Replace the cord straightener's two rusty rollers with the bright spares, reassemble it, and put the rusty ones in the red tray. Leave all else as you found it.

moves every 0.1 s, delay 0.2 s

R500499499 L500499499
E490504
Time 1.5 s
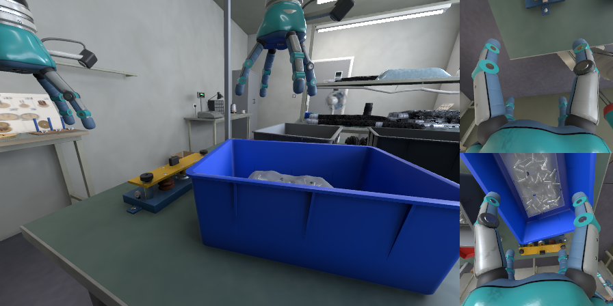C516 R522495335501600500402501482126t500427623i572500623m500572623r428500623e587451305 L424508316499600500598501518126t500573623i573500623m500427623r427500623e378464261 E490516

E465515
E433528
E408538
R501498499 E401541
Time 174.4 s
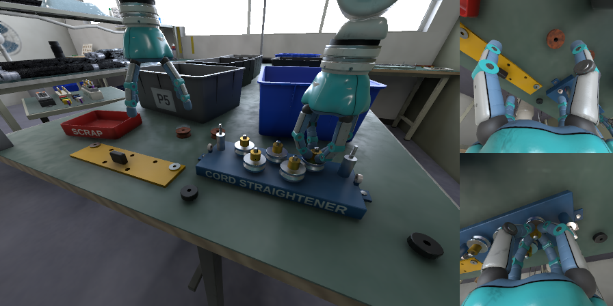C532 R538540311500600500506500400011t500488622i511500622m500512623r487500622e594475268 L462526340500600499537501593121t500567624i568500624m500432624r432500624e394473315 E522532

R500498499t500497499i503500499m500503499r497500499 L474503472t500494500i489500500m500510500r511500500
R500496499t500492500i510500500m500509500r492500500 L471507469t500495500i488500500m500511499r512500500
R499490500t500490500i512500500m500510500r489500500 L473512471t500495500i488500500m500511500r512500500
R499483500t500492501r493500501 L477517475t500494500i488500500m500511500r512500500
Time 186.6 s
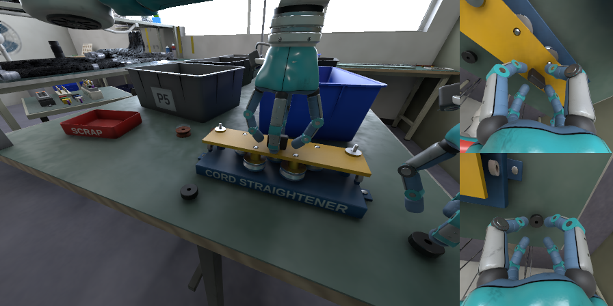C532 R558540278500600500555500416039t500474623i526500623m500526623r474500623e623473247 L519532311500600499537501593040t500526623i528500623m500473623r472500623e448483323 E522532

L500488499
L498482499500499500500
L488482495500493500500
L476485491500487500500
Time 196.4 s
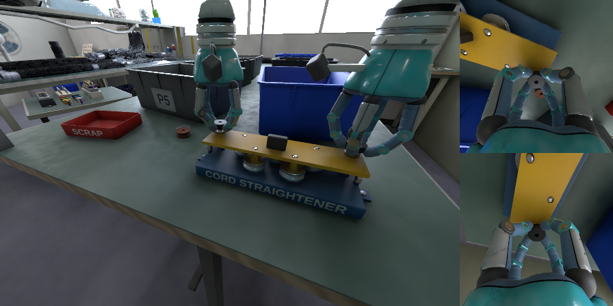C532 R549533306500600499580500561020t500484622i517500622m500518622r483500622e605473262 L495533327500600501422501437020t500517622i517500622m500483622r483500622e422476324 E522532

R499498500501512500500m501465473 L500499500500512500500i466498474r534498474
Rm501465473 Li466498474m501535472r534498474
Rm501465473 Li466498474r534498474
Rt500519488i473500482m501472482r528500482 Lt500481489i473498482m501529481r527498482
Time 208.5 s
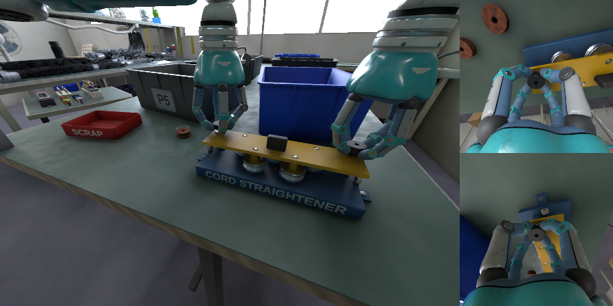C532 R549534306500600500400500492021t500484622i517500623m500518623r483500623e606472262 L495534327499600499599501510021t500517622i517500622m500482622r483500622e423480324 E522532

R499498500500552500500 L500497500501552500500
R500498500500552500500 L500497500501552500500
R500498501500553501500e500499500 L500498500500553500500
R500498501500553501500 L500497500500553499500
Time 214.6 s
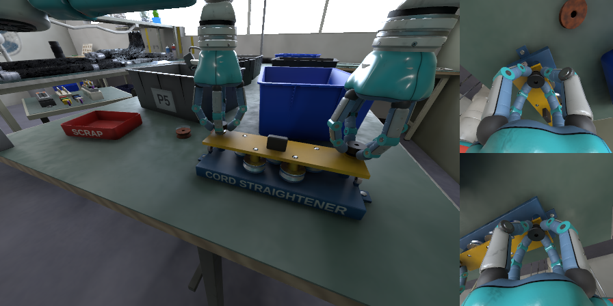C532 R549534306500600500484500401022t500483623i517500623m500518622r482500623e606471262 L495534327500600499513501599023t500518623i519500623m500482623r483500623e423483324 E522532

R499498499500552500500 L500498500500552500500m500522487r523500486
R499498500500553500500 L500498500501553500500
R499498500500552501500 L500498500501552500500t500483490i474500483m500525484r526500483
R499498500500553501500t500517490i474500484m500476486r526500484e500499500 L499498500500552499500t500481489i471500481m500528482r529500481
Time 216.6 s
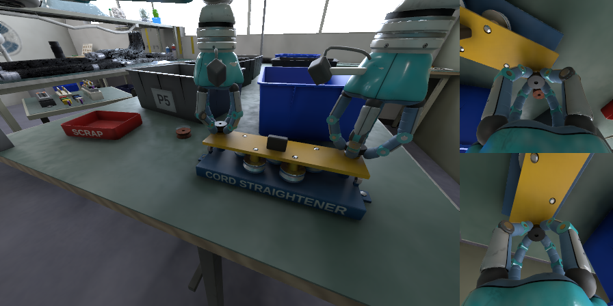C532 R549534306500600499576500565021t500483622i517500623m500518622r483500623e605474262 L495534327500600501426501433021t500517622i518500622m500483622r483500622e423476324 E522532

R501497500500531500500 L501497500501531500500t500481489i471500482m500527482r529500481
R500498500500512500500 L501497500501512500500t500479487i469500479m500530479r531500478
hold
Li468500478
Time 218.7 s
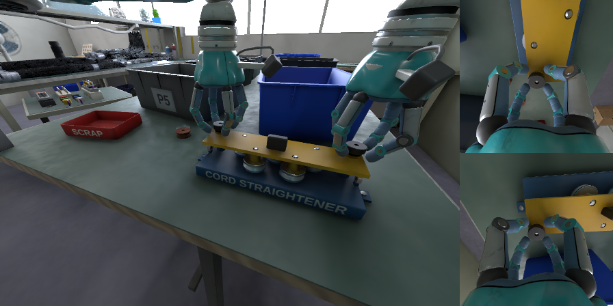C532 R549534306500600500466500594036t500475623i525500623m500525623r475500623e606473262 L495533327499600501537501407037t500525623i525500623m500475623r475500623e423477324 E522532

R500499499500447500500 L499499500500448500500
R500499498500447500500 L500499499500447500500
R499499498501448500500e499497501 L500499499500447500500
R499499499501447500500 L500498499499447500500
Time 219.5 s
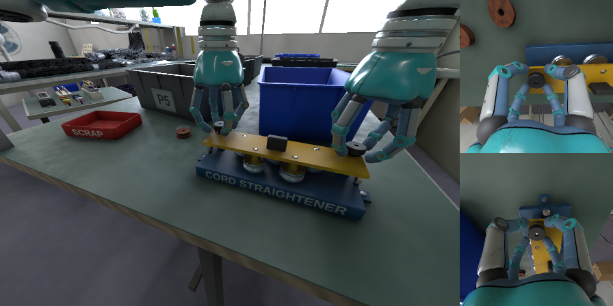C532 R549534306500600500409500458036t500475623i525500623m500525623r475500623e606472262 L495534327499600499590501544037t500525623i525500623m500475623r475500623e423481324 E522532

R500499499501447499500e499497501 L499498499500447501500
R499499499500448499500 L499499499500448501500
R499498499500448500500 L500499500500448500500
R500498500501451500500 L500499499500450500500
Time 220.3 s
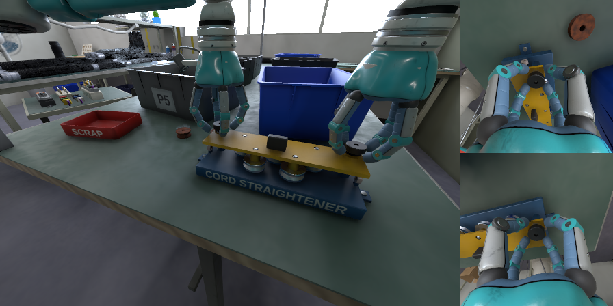C532 R549534306500600500520500402036t500475623i525500623m500525623r475500623e606471262 L495533327500600499477501597037t500525623i525500623m500475623r475500623e423484323 E522532

hold
Rt500503501i495500500m500495500r505500500 Lt500495500i496500500m500505500r504500500
R499499499500501500500t500504501m500494500 L499498499500501500500t500494500i495500500m500506500r505500500
R499498499500502500500t500505500i494500500m500494500r506500500 L500498499500502500500t500494500m500506500r505500500
R500498499500503500500t500506500i494500500m500494500r506500500 L500498500500503500500t500494500i495500500m500506500r505500500
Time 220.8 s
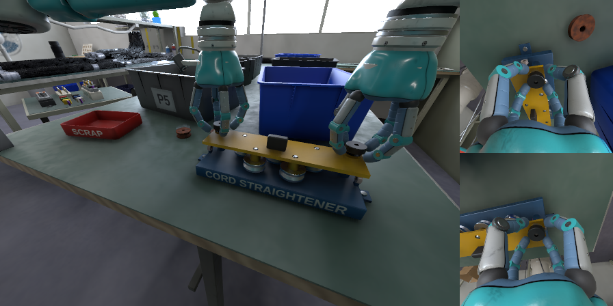C532 R549534306500600500520500402035t500476623i524500623m500524623r475500623e606471262 L495534327500600499477501597035t500524624i524500623m500476624r476500623e423484323 E522532

R500498499500505500500t500506500i494500500m500494500r506500500 L500499500500504500500t500494500i495500500m500506500r505500500
R500499499500507500500t500505500i494500500m500499500r501500500 L499499499500507500500t500499499i499500500m500501499r505500500
R500499499500512500500t500505497i491500496m500490495r509500496 L500499499500513500500t500497498i498500499m500504498r501500499
R500499499500528500500t500514491i478500487m500477486r522500487e500498500 L500499499500528500500t500488494i485500493m500517491r514500493
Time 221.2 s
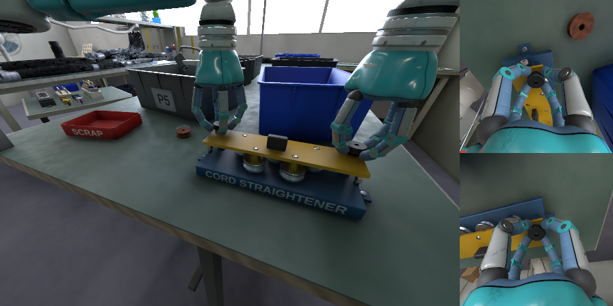C532 R549534306500600500517500401025t500481624i519500624m500520624r480500624e606471262 L495533328500600499480501598024t500518624i520500623m500481624r481500623e423484324 E522532

R499499499500543500500t500522485i468500477m500467476r533500477 L500499499500543500500t500481490i475500486m500527485r524500486
R499498500500551500500t500523485i467500476m500466476r534500476 L499498499501551499500t500480489i474500485m500527484r524500485
R499498500500552500500i468500476 L499498499501552499500t500481490i476500486
R499498500500553500500e500499500 L499498500500552500500r523500486
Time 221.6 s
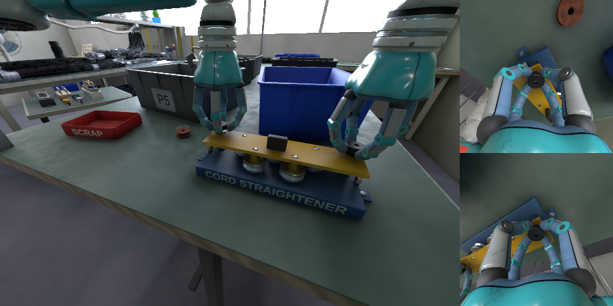C532 R549534306500600500477500403021t500483622i517500623m500518623r482500623e606471262 L495534327500600499520501598021t500517623i518500623m500482623r483500623e423483324 E522532

R499498499500553500500 L500498500500553500500
R499498500500552500500 L499498500500553500500t500480489i475500485m500528483r525500485
R499498500500552500500 L499498500501552500500t500478487i472500482m500531480r528500482
R500498500500553500500e500499500 L499498500501552499500t500476485i469500479m500533477r530500479
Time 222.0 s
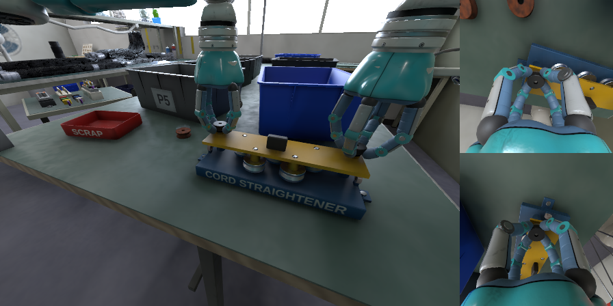C532 R549534306500600500416500446021t500483622i517500623m500517623r483500623e605471262 L495534327499600499583501556021t500517623i518500623m500482623r483500623e423481324 E522532

R500498500500553500500 L499498500500552499500t500475484i468500477m500535475r531500477
R500498500500553500500 L500498500500553500500
R500498500500553501500 L500498500501553500500i468500478m500534476
R500498500500553500500 L500498500501553500500
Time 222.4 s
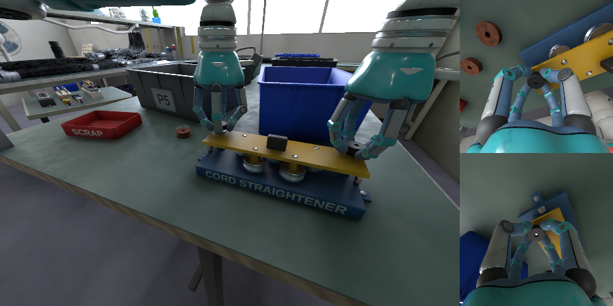C532 R549534306500600500402500520021t500483622i517500623m500517623r483500623e605472262 L495534327499600500599501483020t500517623i518500623m500483623r483500622e423480324 E522532

R500498500500553500500e500498500 L500498500500553500500
R500498500500552500500 L500498501500552500500
R500498500500552500500 L500498501500552499500
R500498500500553500500 L500498500501552499500
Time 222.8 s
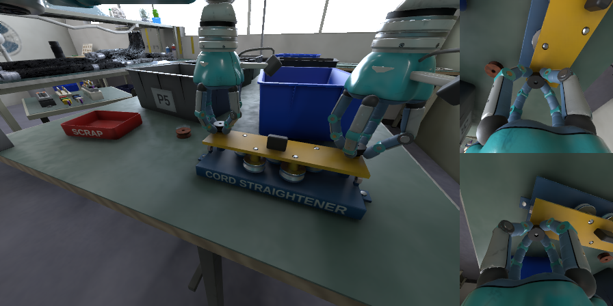C532 R549534306500600500444500583020t500483622i517500623m500517623r483500623e606472262 L495534327499600500558501419020t500516623i517500622m500483623r483500622e423478324 E522532

R500498500500553500500 L500497500501553499500
R500498500500552500500e500500500 L501497500500553500500
R500498500500553501500 L501498500500553500500
R501498500500553501500 L501498500501553499500
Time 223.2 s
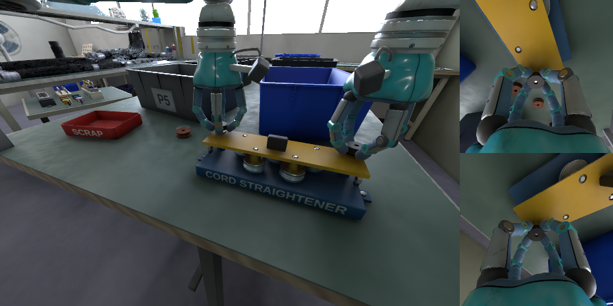C532 R549534306501600500517500598020t500483622i517500623m500517623r483500623e605473262 L495534327500600501486501401020t500517623i518500623m500483623r483500622e422477324 E522532

R501498500500553500500 L501497500501553499500
R500498500500553500500e500499500 L501497500500553500500
R500498500500549500500 L501497500500549500500
R500497499500531500500 L501497500501531500500
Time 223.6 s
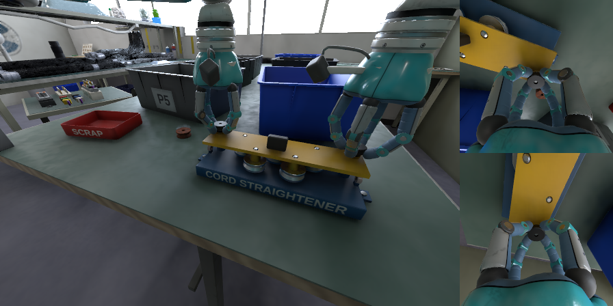C532 R549534306500600500581500558020t500483622i517500623m500517623r483500623e606474262 L495534327501600501420501440020t500517623i518500623m500483623r484500622e422476324 E522532

R500497499500512500500 L501497500501512499500
hold
hold
L501497499500499500500
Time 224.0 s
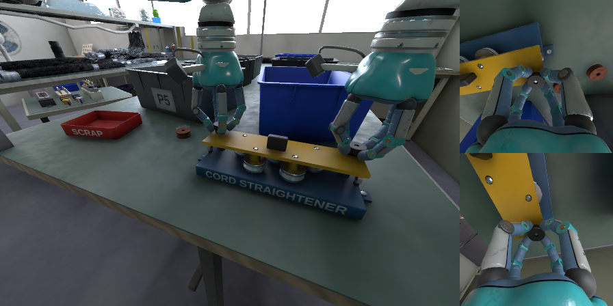C532 R549534306500600500599500515021t500483622i517500623m500517623r483500623e605474262 L495534327501600500402501483020t500517623i518500623m500483623r484500622e422475324 E522532

hold
hold
R500496499
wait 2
R500496499500499500500t500512494i482500490m500482491r518500491 L501497499500499500500t500487493i482500491m500519490r517500491
R500496499500497500500t500499500i499500500m500499500r501500500 L501497499500497500500t500499500i499500500m500501500r501500500
R500497499500493500500t500499500i501500500m500501500r499500500 L501498499500492499500t500501500i501500500m500499500r499500500
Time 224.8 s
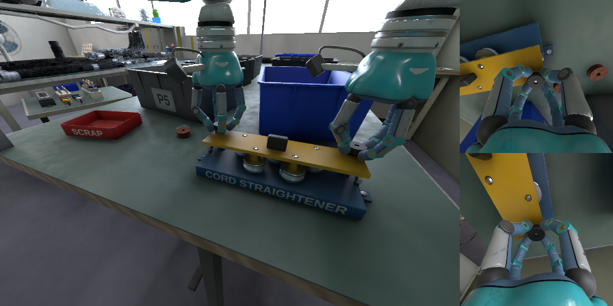C532 R549534306500600500599500515021t500483622i517500623m500517623r483500623e605474262 L495534327500600500402500483020t500517623i518500623m500483623r484500622e422475324 E522532

R500497499501486500500t500498500i502500500m500502500r498500500 L500498499500485499500t500502500i502500500m500497500r498500500
R500498499501470500500t500497499i503500499m500503499r497500499 L500498499500469500500t500503499i503500499m500497499r497500499
R500499499500454500500t500495499i506500499m500506499r495500499 L500499499500454500500t500506499i506500499m500494499r494500499
R500499499500447500500t500494500r495500499 L500499499500447500500t500506499i506500500m500495500r494500500e501499500
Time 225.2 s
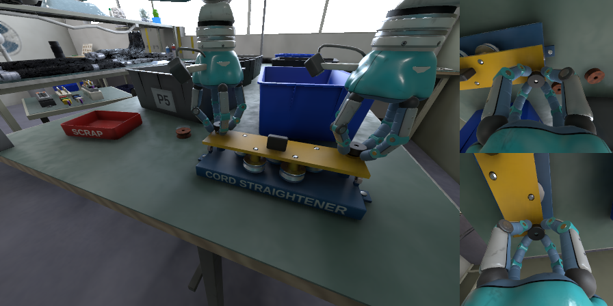C532 R549534306500600500597500526026t500481623i519500624m500520624r480500624e606474262 L495534327501600500404501472025t500520624i520500623m500481624r481500623e422476324 E522532

R500499499500446500500t500497501i504500500r496500500 L499499499500446500500i503500500r496500501
R500499499500445499500e499496501 L500498499500445500500t500501500
R500499499500445499500 L500499499499445500500
R499498500501445500500 L500498500499445500500
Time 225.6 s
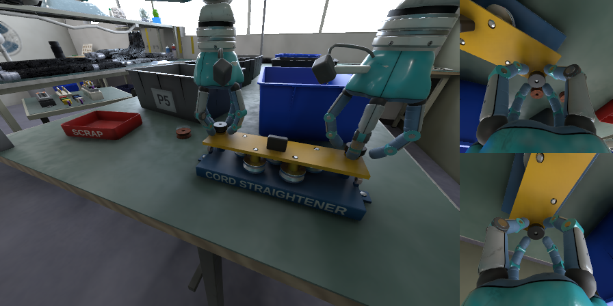C532 R549534306500600500556500583036t500475623i524500623m500525623r475500623e606474262 L495534328501600501447501415036t500526623i525500623m500476623r476500623e422476324 E522532

R499498499500445500500 L500498499500445500500
R500499499500446500500 L500499499500446500500
R500499499500446500500e500497500 L499499499500446500500
R500499499501445500500 L499499499499445500500
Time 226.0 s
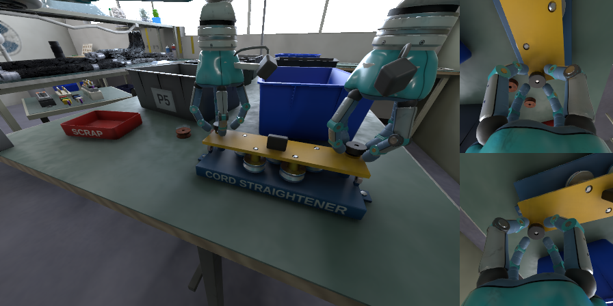C532 R549533306500600500478500598037t500475623i525500623m500526623r475500623e605473262 L495533328500600501525501403037t500525623i525500623m500475623r475500623e423477324 E522532

R499498499501445500500 L500498499500445500500
R499499499500445500500 L500499499500445500500
R500499500500445499500 L500498500500445500500
R500498499501445499500e499496501 L499498500499445500500
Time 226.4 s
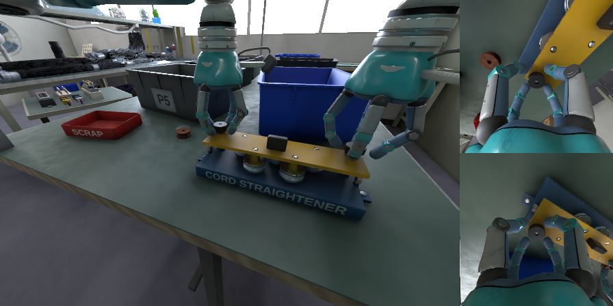C532 R549534306500600500415500552037t500475623i525500623m500526623r475500623e606472262 L495534327499600500587501450037t500525623i525500623m500475623r475500623e423479324 E522532

R500498499501445500500 L499499499499445500500
R500498499500445500500 L500499498500445501500
R500499499500446500500 L500498499500446501500
R499499499501446500500 L500498500500446500500
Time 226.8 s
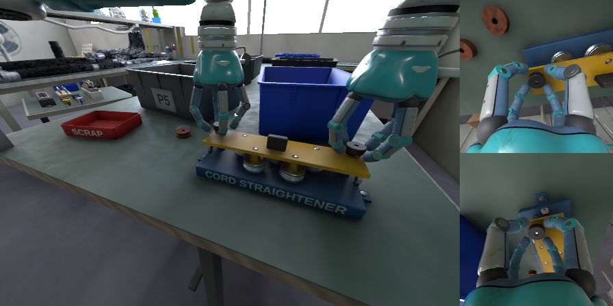C532 R549533306500600500401500484037t500475623i525500623m500526623r475500623e606471262 L495534328499600499598501519037t500525623i525500623m500475623r475500623e423480324 E522532

R499498499501445500500e500498500 L499499500500445500500
R500498499500445499500 L500499499500445500500
R500499500500445499500 L500499499500445500500
R500499500501446500500 L500499499500446500500
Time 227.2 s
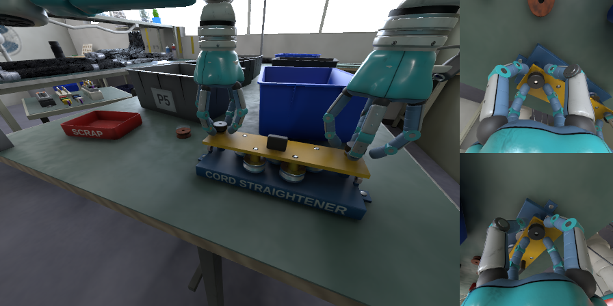C532 R549534306499600500451500413037t500475623i525500623m500526623r475500623e606471262 L495534328500600499546501589037t500525623i525500623m500475623r475500623e423482324 E522532

R500498499501446500500e500497500 L500498499500446500500
R500498499501445500500 L500498499499445500500
R499498499500448500500 L499499499499448500500
R500499499500467500500 L499499499500468501500
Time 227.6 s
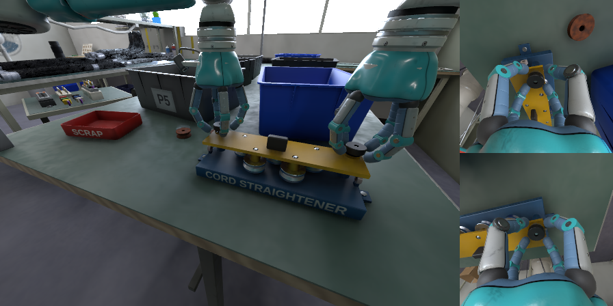C532 R549534306500600500529500404037t500475623i525500623m500526623r475500623e606471262 L495534328501600500468501595037t500525623i525500623m500475623r475500623e423484323 E522532

L500498499500489500500
L500498499500498500500
hold
hold
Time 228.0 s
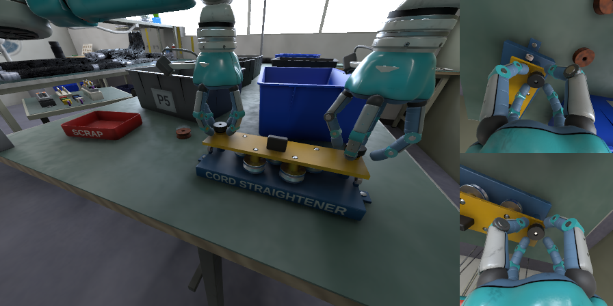C532 R549534306500600500571500429037t500475623i525500623m500526623r475500623e606471262 L495534327501600499427501569037t500525623i525500623m500475623r475500623e423486323 E522532

hold
hold
R499499500
R499500500
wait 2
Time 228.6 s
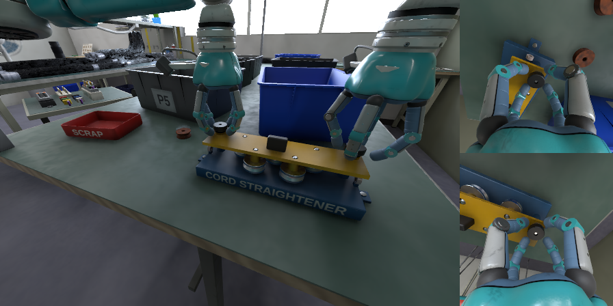C532 R549534306500600500571500429037t500475623i525500623m500526623r475500623e606471262 L495534327500600499427501568037t500525623i525500623m500475623r475500623e423486323 E522532

hold
R500498499500501500500t500505500i496500500m500496500r504500500 L500499499500501500500t500495500i496500500m500505500r505500500
R500498499500502500500 L500499499500502500500
R500498499500503500500t500505500i496500500r504500500 L500498499500503500500t500495500i496500500m500506500r505500500
R499499499500504500500t500505500i495500500m500496500r504500500 L500498500500504500500t500495500i496500500m500506500r505500500
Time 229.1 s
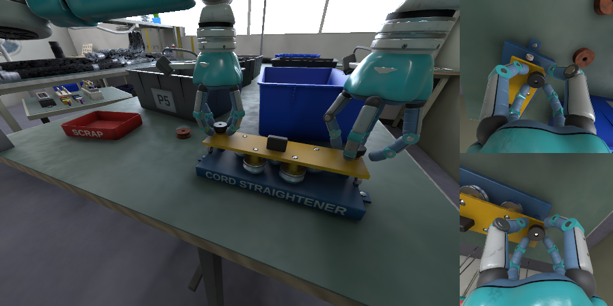C532 R549534306500600500570500429035t500476623i524500623m500525623r475500623e605471262 L495534327500600499428501569035t500524623i525500623m500476623r476500623e423486323 E522532

R499499499500507500500t500505500m500496500r504500500 L500498500501507500500t500495500i496500500m500506500r505500500
R500499499500512500500t500500499i495500500m500496500r504500500 L500499499501513500500t500497500i496500500m500501500r505500500
R500499499500528500500t500499499i499500500m500498500r505500500 L499499499500528499500t500499500i499500500m500503499r502500500
R500499499500544500500t500509496i489500495m500490495r510500495e499498501 L499499499500544500500t500484491i478500488m500524486r522500487
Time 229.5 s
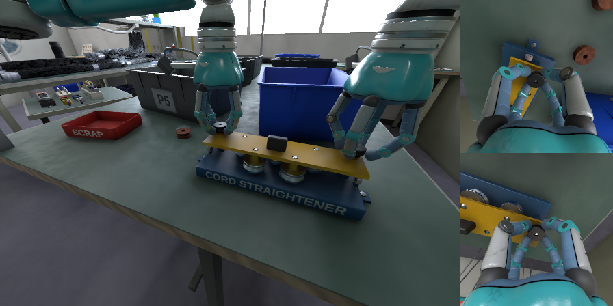C532 R549534306500600500565500424025t500482624i519500623m500521623r480500623e605472262 L495534328500600499432501574024t500519623i520500623m500481624r482500624e423485323 E522532

R500499499500551500500t500525486i469500479m500470480r531500479 L500499499500551500500t500470479i461500469m500541466r539500467
R500498499500553500500t500535473i457500458m500457460r542500459 L500499499500553500500t500463467i455500452m500547447r545500448
R500498499500554500500t500536468i455500451m500456453r544500452 L499498499500554499500t500465469i456500454m500546449r544500451
R500498499499554500500i456500453m500456455r544500454 L499498499501554499500
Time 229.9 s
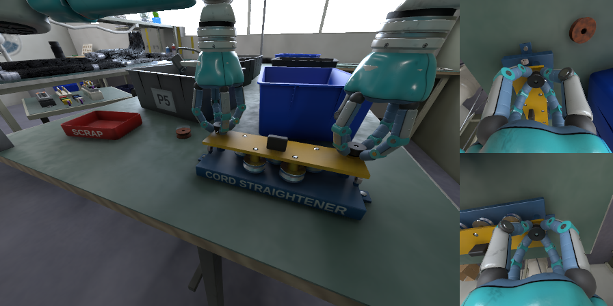C532 R549534306500600500516500401021t500483623i517500623m500518622r482500622e605471262 L495534327500600499482501598021t500517623i518500622m500483623r484500623e423484323 E522532

R499497499499554500500t500535469e500499500 L499497499501554500500
R499497499500554500500t500535470 L499497500501554500500i457500455
R499497499500554500500 L499497500501554500500
R499497499500554501500 L499497500501553499500
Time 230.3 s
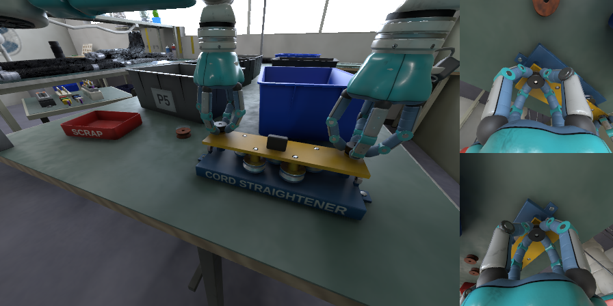C532 R549534306500600500441500420020t500485622i516500622m500518622r483500622e605472262 L495534327500600499557501582019t500516622i517500622m500483623r484500622e423482324 E522532

R499497499500554501500e500499500 L499497500500553500500
R499497500500554500500 L499497500500554500500
R499497500500554500500 L500497500501554499500
R499497500500553500500 L500497500501553499500
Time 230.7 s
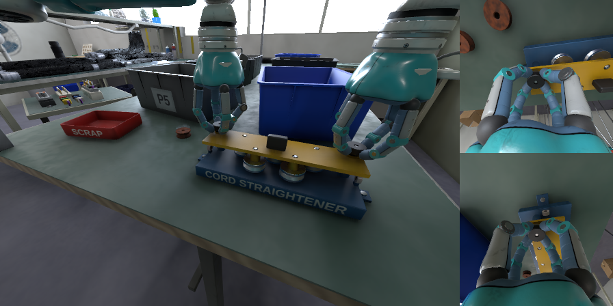C532 R549534306500600500403500476020t500485622i516500622m500518622r483500622e606472262 L495534327499600499596501528019t500516622i517500622m500483623r484500622e423480324 E522532

R499497500500554500500 L500497501501554499500
R499497500500554500500e500499500 L500497501500554499500
R499497500500554501500 L500497501500554499500
R499497501500554501500 L500497501501554499500
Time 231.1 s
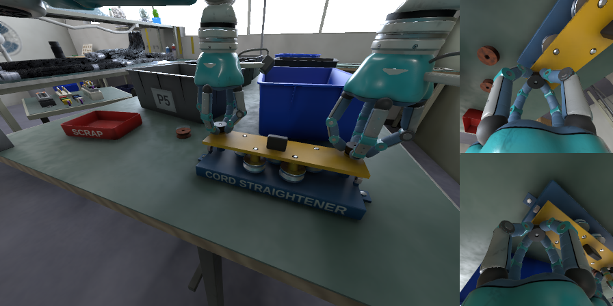C532 R549534306501600500419501559020t500485622i516500622m500518622r483500622e605473262 L495534327499600500582501443019t500516622i517500622m500483623r484500622e423479324 E522532

R499497501500555500500 L500497500501554499500
R500497501500555500500e500499500 L500497500501555500500
R500497501501555500500 L501497500500555500500
R500497501501552500500 L501497500500552500500
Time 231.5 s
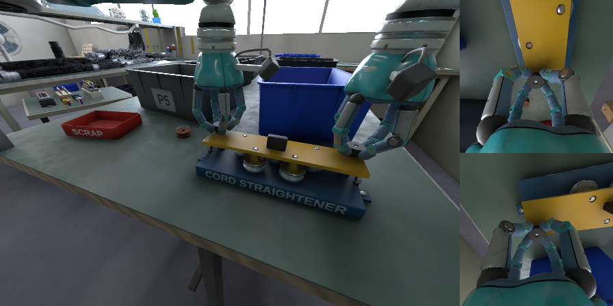C532 R549534306500600499485501599020t500484622i516500622m500518622r483500622e605473262 L495534327500600501518501402020t500516622i517500622m500483623r484500622e423478324 E522532

R500497501500534500500 L501497500500534499500
R503497501500515500500t500532472i459500455m500455453r545500452
hold
hold
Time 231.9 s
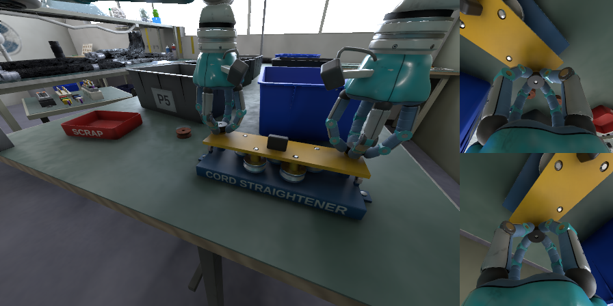C532 R548534306500600499547500588019t500486621i514500621m500519622r481500622e605474262 L495534327500600501455501411020t500516622i517500622m500483623r484500622e423477324 E522532

Rt500526481i465500469m500460467r540500467 Lt500472479i462500469m500540465r538500467
Rt500510495i486500492m500483492r517500492 L501497500t500489495i484500493m500517492r516500492
Rt500499500i501500500m500500501r500500501 Lt500501500i501500500m500499500r499500500
Rt500498500i502500500m500501500r499500500 Lt500502500i502500500m500498500r498500500
Rt500497500i502500500m500502500r498500500 L501498500500502500500t500502499i502500499m500497499r498500499
Rt500498499i502500499m500503499r497500499 Lt500503499i503500499m500497499r498500499
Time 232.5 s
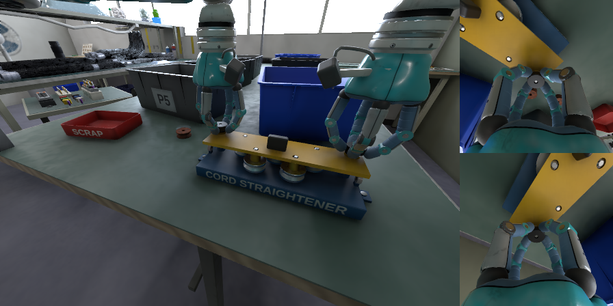C532 R548534306500600500550500587022t500485622i515500622m500521623r480500623e605474262 L495534327500600501453501412023t500518623i519500623m500482623r482500623e423477324 E522532

Rt500487500i513500500m500512500r488500500 Lt500509500i510500500m500490500r490500500
Rt500475500i525500500m500519500r481500500 Lt500511500i508500501r489500500
Rt500472500i528500500m500523500r477500500 Lt500507500i507500501r492500500
Rt500483500i519500500m500516500r484500500 Lt500502500r497500500
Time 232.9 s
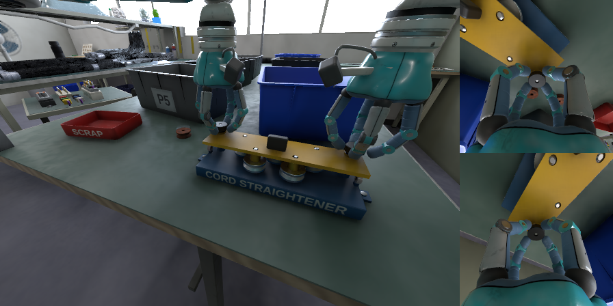C532 R549534306500600500551500586033t500479622i521500622m500525623r476500623e605474262 L495534328500600501452501412032t500524622i523500622m500478623r478500622e423477324 E522532

Ri509500500
Lt500499501m500499500
hold
Rr499500500 L499498499
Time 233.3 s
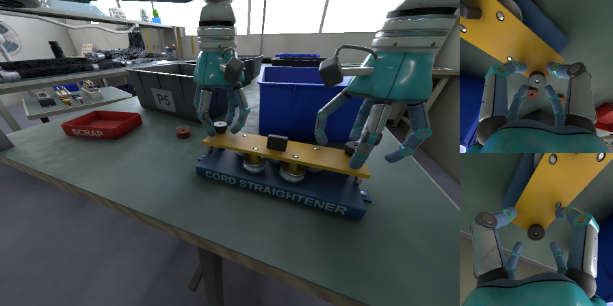C532 R549534306500600500551500586079t500453623i546500623m500545623r455500623e606474262 L495534328500600501452501412046t500530623i529500623m500471623r471500623e423477324 E522532

R500498499
R500496499 L500496499
R500494500 L500494499
R500487500 L500487499
R500478498 L499481503500498500500
R504467494 L497482517500493500500
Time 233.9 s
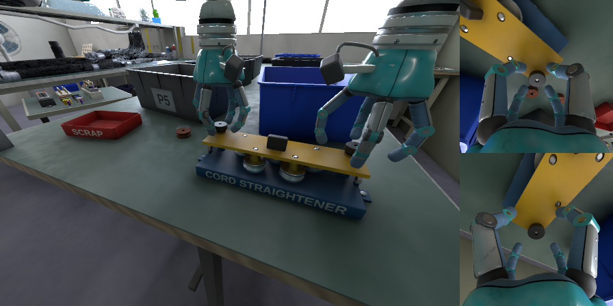C532 R549533306500600500551500586080t500453623i547500623m500546623r454500623e606473262 L495533327500600501452501412046t500530623i529500623m500470623r471500623e423476324 E522532

R510461489 L494489532500489500500
R520461481e521476483 L493499542501487500500
R527466474 L492508545501487500500
R532473469 L494518537500487500500
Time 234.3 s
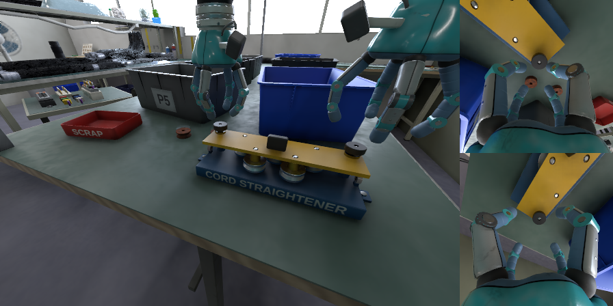C532 R551521304500600500551500586080t500453623i547500623m500546623r454500623e608467260 L494527335500600500460500408046t500530623i529500623m500470623r471500623e422473324 E522532

R535479466 L495525527500487500500
R537486464 L497524515501487500500
R537489464 L499518506501488500500
R538491463 L499510501501492500500
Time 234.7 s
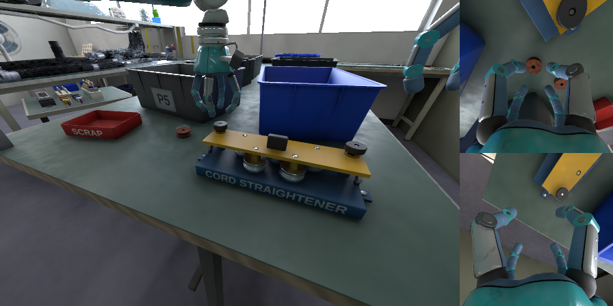C532 R564509292500600500551500586080t500453623i547500623m500546623r454500623e621459247 L491534351500600500479500402046t500530623i529500623m500470623r471500623e424476324 E522532

R538493463 L499503499
R538496464
R537497464 L500498499500500500500
R535498466e511490446
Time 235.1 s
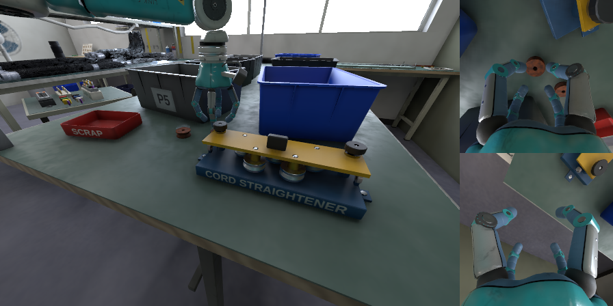C532 R581506277500600500551500586080t500453623i547500623m500546623r454500623e633457227 L491539353500600501490501400046t500530623i529500623m500470623r471500623e424479324 E522532

R531498470e506489451
R524499477
R517499484
R509499491
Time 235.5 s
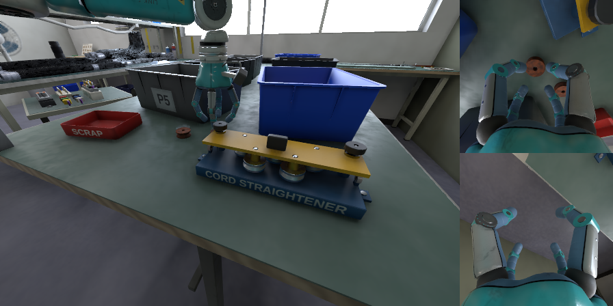C532 R596505263500600500551500586080t500453623i547500623m500546623r454500623e639453204 L491539352500600501490501400046t500530623i529500623m500470623r471500623e424479324 E522532

hold
hold
hold
hold
